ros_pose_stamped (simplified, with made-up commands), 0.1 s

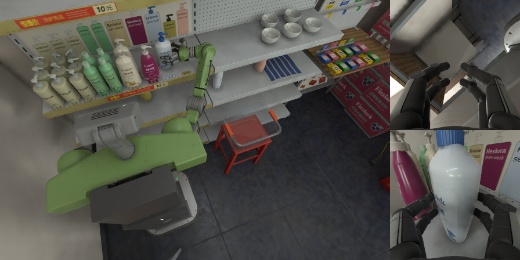R 634 -291 1125, 44 88 -18, 89 -45 -1, 74, tips 18 -46 146, 18 44 146, -18 44 146, -18 -44 146. L -67 234 452, -97 14 -19, 4 -71 -71, 20, tips 18 18 146, 18 -18 147, -18 -18 147, -18 18 147. Base. Camera -270 -143 1863, 44 -16 -88, -35 -94 0
right_pose: {position: {x: 0.6343, y: -0.2914, z: 1.1245}, orientation: {x: -0.656, y: -0.400, z: -0.544, w: 0.337}}
right_gripper: {position: 0.0737}
right_thumb: {thumb_x: 0.0181, thumb_y: -0.0458, thumb_z: 0.1463}
right_index: {index_x: 0.0184, index_y: 0.0439, index_z: 0.1463}
right_middle: {middle_x: -0.0184, middle_y: 0.0438, middle_z: 0.1462}
right_ring: {ring_x: -0.0184, ring_y: -0.0441, ring_z: 0.1464}
left_pose: {position: {x: -0.0669, y: 0.2340, z: 0.4522}, orientation: {x: -0.729, y: -0.250, z: 0.567, w: 0.291}}
left_gripper: {position: 0.0196}
left_thumb: {thumb_x: 0.0184, thumb_y: 0.0177, thumb_z: 0.1463}
left_index: {index_x: 0.0184, index_y: -0.0179, index_z: 0.1467}
left_middle: {middle_x: -0.0184, middle_y: -0.0179, middle_z: 0.1465}
left_ring: {ring_x: -0.0184, ring_y: 0.0177, ring_z: 0.1465}
base: {forward: 0.0000, left: 0.0000, turn_left: 0.000}

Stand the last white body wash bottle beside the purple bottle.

right_pose: {position: {x: 0.6290, y: -0.3010, z: 1.1255}, orientation: {x: -0.656, y: -0.400, z: -0.544, w: 0.337}}
right_gripper: {position: 0.0721}
right_thumb: {thumb_x: 0.0181, thumb_y: -0.0442, thumb_z: 0.1463}
right_index: {index_x: 0.0184, index_y: 0.0448, index_z: 0.1462}
right_middle: {middle_x: -0.0184, middle_y: 0.0443, middle_z: 0.1461}
right_ring: {ring_x: -0.0184, ring_y: -0.0448, ring_z: 0.1464}
left_pose: {position: {x: -0.0669, y: 0.2341, z: 0.4521}, orientation: {x: -0.729, y: -0.251, z: 0.567, w: 0.291}}
left_gripper: {position: 0.0192}
left_thumb: {thumb_x: 0.0184, thumb_y: 0.0176, thumb_z: 0.1463}
left_index: {index_x: 0.0184, index_y: -0.0174, index_z: 0.1462}
left_middle: {middle_x: -0.0184, middle_y: -0.0183, middle_z: 0.1466}
left_ring: {ring_x: -0.0184, ring_y: 0.0176, ring_z: 0.1462}
base: {forward: -0.0001, left: -0.0001, turn_left: 0.000}
